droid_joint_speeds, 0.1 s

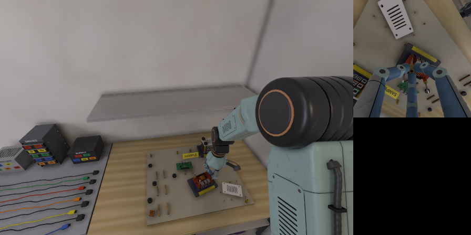R joints 7 23 116 1 36 -112, 430 -51 118, 1 0 -100, -26 97 0, 8, tips 0 -13 146, 10 5 146, -10 5 146. Torso joints 313. Base. Camera 56 195 734, 81 -14 -56, -17 -99 0

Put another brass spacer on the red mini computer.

[0.00, 0.21, 0.04, 0.01, -0.25, -0.01, 1.00, 0.000, 0.000, 0.000, 0.000, 0.000, 0.000, 0.000, 0.000, 0.000, 0.000, 0.000, 0.000, 0.00]
